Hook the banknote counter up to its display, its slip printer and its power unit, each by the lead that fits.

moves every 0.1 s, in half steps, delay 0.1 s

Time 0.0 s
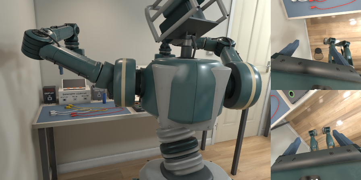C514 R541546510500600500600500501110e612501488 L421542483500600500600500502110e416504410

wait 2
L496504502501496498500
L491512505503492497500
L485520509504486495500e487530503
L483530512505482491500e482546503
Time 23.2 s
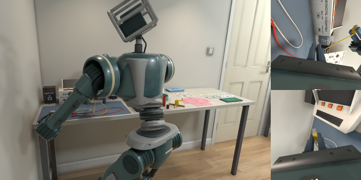C514 R405565582430564467535570562014e518540597 L420593550485543589521413546007e408593433

R541500543500510500500 L531500540500510500500e499500542 B497505525
R542500546500510500500 L530500541500510500500e498498542 B497505525
R541500547500510500500 L529500541500510500500e501500542 B497505524
R540500548500510500500 L532498542500510500500e504502544 B496505524
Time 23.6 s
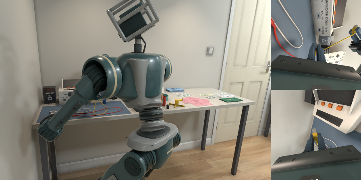C514 R405565582430564467535570562014e518540598 L420594550485543589520413546007e411593432

R540500546500510500500 L532500542500510500500e504500542 B496505524
R541500545500510500500 L531500541500510500500e503498542 B497505525
R540500546500510500500 L530500539500510500500e502498538 B497505525
R539502545500508500500 L528500540500510500500e504498538 B497505524
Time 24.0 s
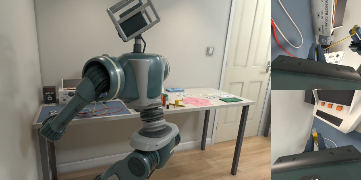C514 R405565582430564468535570562014e518540598 L420593550485543589521413546007e414593432

R539500541500508500500 L529500539500508500500e503498536 B497505523
R538500542500510498500 L528500537500508500500 B497505522
R536500540500508498500 L526500535500508498500 B497504521
R533500537500508500500 L524500531500508498500 B497504520
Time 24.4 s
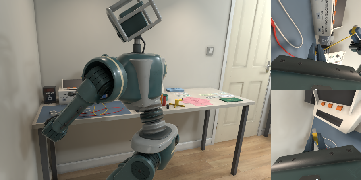C514 R405565582430564467535570562014e518540597 L420594550484543589520414546007e416593431

R531500537500508500500 L522500532500508500500 B498504518
R527500533500508500500 L521500530500508500500 B498504517
R525500529500506500500 L520500526500506500500 B498503516
R525500527500506500500e528492501 L518500524500506500500 B498503515
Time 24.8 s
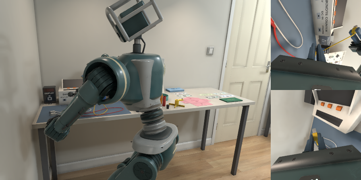C514 R405565582430564468536570562014e518540596 L420594550485543589520413546007e419592430

R523500525 L516498522500506500500 B498503514
R518500522500504500500 L514500519500504500500 B498503512
R516500520500504500500 L513500517500504500500 B499502510
R513498515500504500500 L511500515 B499501508
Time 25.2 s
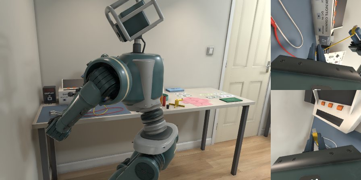C514 R405565581431564467535570562014e518539596 L420593550485544589520413546007e421591429

R510500511 L506500510500502500500 B499501506
R508500508500502500500 L505500505 B499501504
L503500503
B500500501
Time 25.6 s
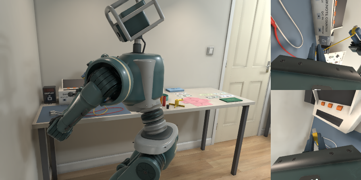C514 R405565581430564467535570562014e518539595 L420593550485543589520413546007e422591429

R500502500 L502500500 B501500502
R504500501 L504500501500502500500 B501500503
R509500504500502500500 L507500504 B501500505
R514500508 L511500507500504500500 B501500507
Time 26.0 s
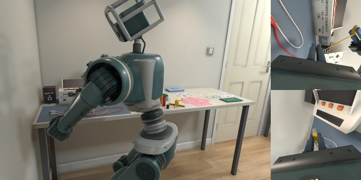C514 R405565581431564467535570562014e517539595 L420593550484543589520413546007e422591429

R518500511500504500500 L514500508500504500500e496496507 B501499509
R519500514500504500500 L514500510500504500500e495496509 B501499510
R525500515500506500500 L517498513500504500500e499496510 B502499512
R529500517500506500500 L521500512500506500500 B503499514
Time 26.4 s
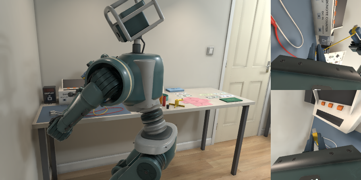C514 R405565581430564467535570562014e518539596 L420594550485543589520413546007e422591429

R530500517500506500500 L523500513500506500500 B503499516
R532500518498506499500 L526500517500508500500 B502499517
R536500520498508499500 L528500517500508500500 B502499518
R537500521500508500500 L528500518500508500500 B503499519
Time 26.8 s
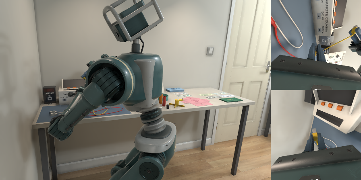C514 R405565581430564467535570562014e518538597 L420593550485543589520413546007e423590429

R540500525500508500500 L531500520500508500500 B504498520
R540500523500508500500 L534500519500508500500 B504498521
R544500526500508500500 L535500520500508500500 B504498522
R544500524500508500500 L535500521500510500500 B503499523
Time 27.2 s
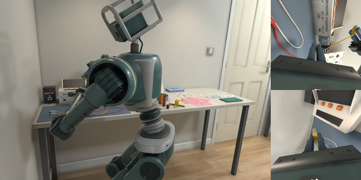C514 R405565582430564467535570562014e518536598 L420594550485544589520413546007e425590429

R547500527500510500500 L536500522500510500500 B504499524
R547500528500510500500 L536500523500510500500 B504498524
R549500527500510500500 L537500524500510500500e500494520 B504498525
R547502527500510500500 L538500523500510500500e497492519 B504498525
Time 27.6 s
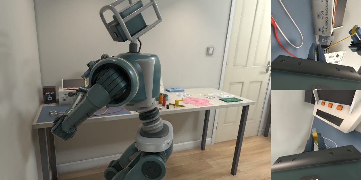C514 R405565581430564467535570562014e519534598 L420593550485543589520413546007e427589429

R549500527500510500500 L538498522500510500500 B504499525
R547500527500510500500 L536500522500510500500 B504498524
R547500527500510500500 L537500523500510500500 B504498524
R547500527500508500500e551498484 L536500521500510500500 B504498524
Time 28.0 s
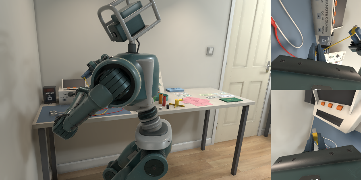C514 R405565581430564467535570562014e519532598 L420593550485543589520413546007e428588428

R547500526498508499500 L536500522500510500500 B504499524
R544500524498508499500 L533500519500508500500 B503499522
R541502525501510498500 L534500520501508498500 B503499521
R539500524501508498500 L532500520500508500500 B503498521
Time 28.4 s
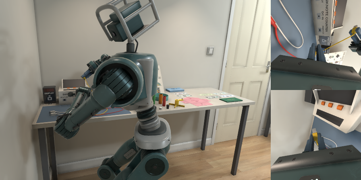C514 R405565581430564467535571562014e519531596 L420593550485543589520413546007e431587428

R538500522500508500500 L531500519500508500500 B504498521
R536500522500508500500 L529500518500508500500 B503498519
R533500520500506500500 L526500515500508500500 B503499517
R532500517500506500500 L525500514500508500500 B503499516
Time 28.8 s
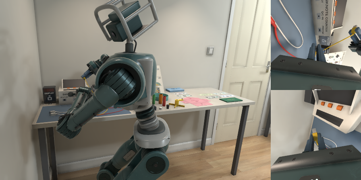C514 R405565582430564467535570562014e518529595 L420593550484543589520413546007e432587428

R527500517500506500500 L520500513500506500500 B502499515
R524500515500506500500 L518500512500504500500 B502499513
R523500514500504500500 L518500510500504500500 B502499511
R518500510500504500500 L515500507500504500500 B502500509
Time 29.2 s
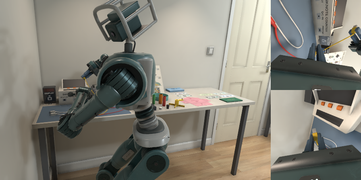C514 R405565581430564467535570562014e518529593 L420593550484543589520413546007e434587428

R513500509 L512500508e493494505 B501500508
R512500505500502500500 L510500506500502500500e495494503 B501500506
R509500505 Le497498503 B500499505
L503500503
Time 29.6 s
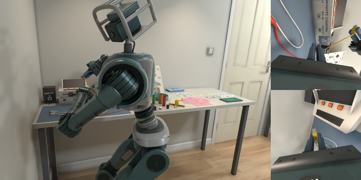C514 R405565581430564467535570562014e518529592 L420593550484543589520413546007e433586428

R501500501
hold
hold
L500500500 E499500
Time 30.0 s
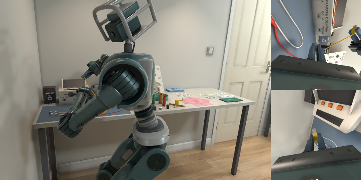C514 R405565581431564467535570562014e518530592 L420593550484543589520413546007e434586428

E485502
E459504
E425508
E393511
E369514
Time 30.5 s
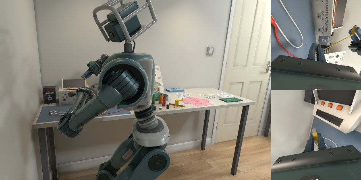C514 R405565581431564467535570562014e518530592 L420593550484543589520413546007e434586428

E358515
E362515
E381513
E411510
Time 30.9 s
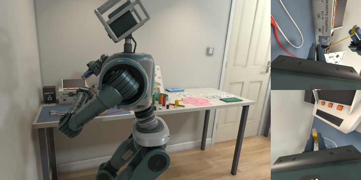C514 R405565581431564467535570562014e518530592 L420593550484543589520413546007e434586428

E447506
hold
hold
hold
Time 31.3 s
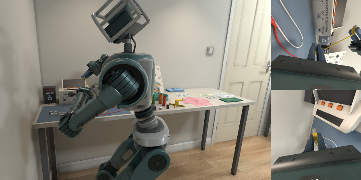C514 R405565581431564467535570562014e518530592 L420593550484543589520413546007e434586428

hold
hold
hold
R492512494503508491500 L489490484498498499500
R481526487509516481500 L477478465493494496500
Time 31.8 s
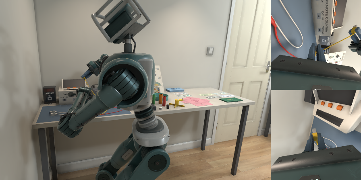C514 R405565581431564467536570562014e518530592 L420593550484543589520413546007e434586428

R470542476516524470500 L464462442489488493500
R464554469520532461500 L456452428487486491500
R458562464520536456500e375494537 L446444416485484492500
R454566464524542453500 L440440409483482491500
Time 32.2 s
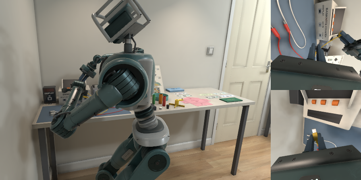C514 R399575576445583489562550560014e505519595 L412585537479551583511417554007e429583422

R455560469524542455500 L442442411483482491500e462450455
R458556471523542458500 L447442413483484491500
R465552473522538460500 L448444415483484491500
R471550479519532465500 L448446417483484491500
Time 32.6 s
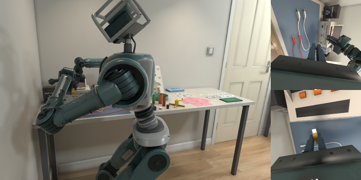C514 R389587569475595516589517543014e471535600 L400572518473563573498424565007e422573412

R477546492513520475500 L459454431488488493500
R486542508507508488500 L471466450490490495500
R493530512 L483482472
R498514507 L493494492
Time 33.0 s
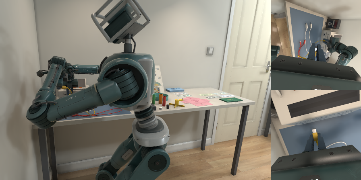C514 R385597568492596526595499532014e453549594 L392564504470570564489430571007e418565406

hold
hold
L500500500
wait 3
R486510496
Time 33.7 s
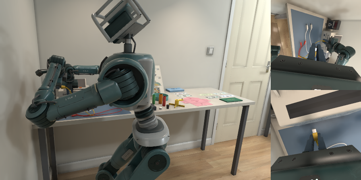C514 R385598569492596526595500532014e453549594 L392563504470571564489431571007e418564405

R470524490
R456538484500502500500
R449542484
R458532492
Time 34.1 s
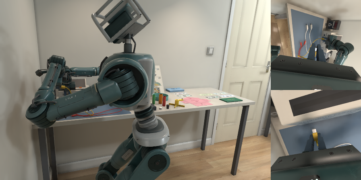C514 R379602567492596526595500531014e448553591 L392564504470571564489431571007e418564405

R471522500
R487510504
hold
R500500500
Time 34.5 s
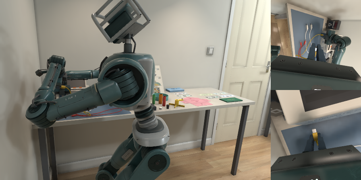C514 R373608566492596526595500531014e443556587 L392563504470571564489431571007e418564405

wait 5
R501500502
R502500506
R503500510
R503500510
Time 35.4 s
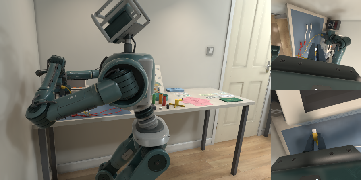C514 R373608567492596526595500531014e444556588 L392563504470571564489431571007e418564405

R503502510
R503502510
R503500510500498500500
R500500508
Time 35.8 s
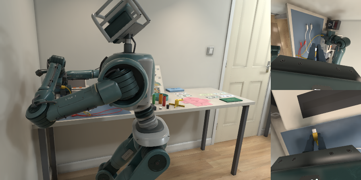C514 R373608569492596526595500531014e445556589 L392563504470571564489431571007e418564405

R498500507
R497500509
R495498512
R495498512
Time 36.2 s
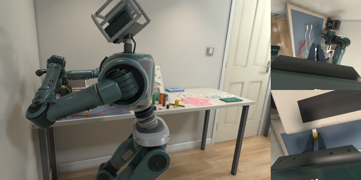C514 R373608570492596526595500532014e445555589 L392563504470571564489431571007e418564405

R497500509
R495502512
R496502516
R495502518
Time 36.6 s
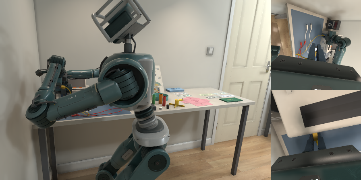C514 R373608572492596525595500532014e445555589 L392563504470571564489430571007e418564405

R495502518
R492502523
R491502526
R490502528503502503500
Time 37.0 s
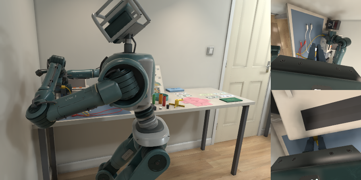C514 R372608573492597524595500533014e446555589 L392563503470570564489430571007e418564405

R499504502501500502500
R503502495502500501500
R503502495
hold
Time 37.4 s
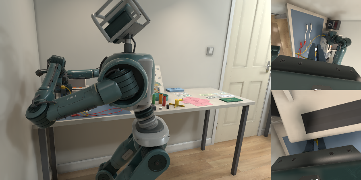C514 R372608574491597525595500532014e446555590 L392564504470571564489431571007e418564405

hold
hold
R503502497502502499500
hold
R503502497500500500500
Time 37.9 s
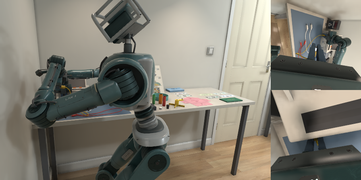C514 R372608574491596526595500532014e446555589 L392564504470571564489431571007e418564405

hold
hold
R500500500500500500500
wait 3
R500500500500500500512
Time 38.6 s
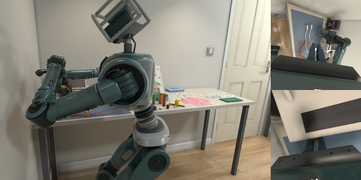C514 R372608574490596526595501532014e446555589 L392563504470571564489431571007e418564405

hold
hold
hold
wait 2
R504482493
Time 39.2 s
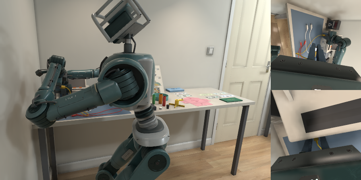C514 R372608574490596526595501532026e446555589 L392563504470571564489431571007e418564405

R508462483498498501509
R512444469495488504500
R516438456488474508500
R523440443481458514500
